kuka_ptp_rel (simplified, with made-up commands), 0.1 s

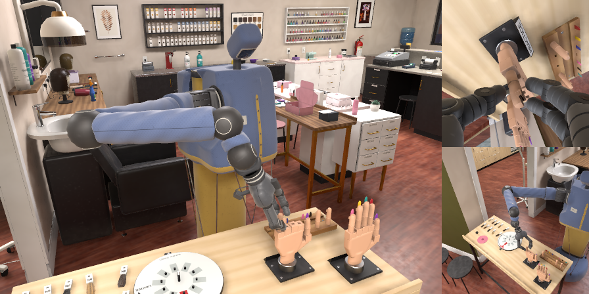R joints 103 63 -93 113 -68 22 8, 715 -269 203, 8 49 -87, -77 59 26, 26, tips 0 -24 176, 15 23 178, -15 27 178. Torso joints 660. Base. Camera 1357 -831 767, -81 45 -36, 50 87 -2

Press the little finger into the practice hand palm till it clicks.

PTP_REL {A1 0.54, A2 -0.09, A3 0.41, A4 -0.09, A5 -0.64, A6 0.54, A7 0.22}
GRIP(25.9)
